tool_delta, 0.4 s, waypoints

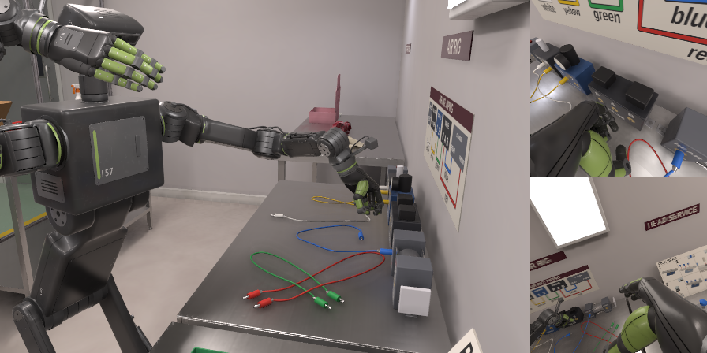R -222 39 784, 61 56 57, 73 -10 -68, 96, tips 15 -12 123, 21 106 124, 4 106 125, -13 107 122, -28 104 102. L 282 422 1073, 10 88 -47, -73 -26 -64, 12, tips 17 -27 106, 17 -67 108, 7 -43 74, -10 -40 66, -21 -39 59. Base. Camera 520, 0 28 96, 100 0 0

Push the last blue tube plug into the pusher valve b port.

R500500500500500500500 L462462479491495550501t500501500i500500500m500500499r500500500l500500500 B500500500
